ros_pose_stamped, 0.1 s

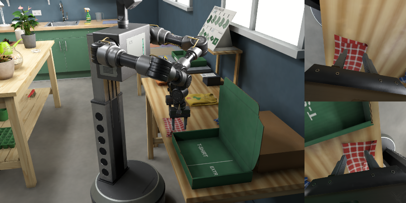R 461 -128 863, 0 -1 -100, -84 -54 1, 54. L 373 20 863, 0 0 -100, 84 54 0, 46. Base. Camera 987 -1444 1658, -43 81 -41, 89 46 -2
right_pose: {position: {x: 0.4613, y: -0.1279, z: 0.8634}, orientation: {x: 0.877, y: -0.480, z: 0.000, w: 0.003}}
right_gripper: {position: 0.0544}
left_pose: {position: {x: 0.3732, y: 0.0197, z: 0.8626}, orientation: {x: 0.477, y: 0.879, z: 0.000, w: 0.001}}
left_gripper: {position: 0.0465}
base: {forward: 0.0000, left: 0.0000, turn_left: 0.000}

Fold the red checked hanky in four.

right_pose: {position: {x: 0.4801, y: -0.1209, z: 0.8741}, orientation: {x: 0.877, y: -0.480, z: 0.000, w: 0.004}}
right_gripper: {position: 0.0447}
left_pose: {position: {x: 0.3859, y: 0.0318, z: 0.8730}, orientation: {x: 0.477, y: 0.879, z: 0.000, w: 0.001}}
left_gripper: {position: 0.0424}
base: {forward: -0.0001, left: 0.0000, turn_left: 0.000}
